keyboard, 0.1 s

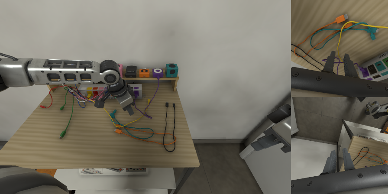R 300 311 165, -8 98 16, -90 0 -44, 19. L -70 413 374, 21 97 12, -51 0 86, 24. Base. Head 25 42. Camera 505, 0 67 74, 100 0 0

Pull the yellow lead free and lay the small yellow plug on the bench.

L> f1
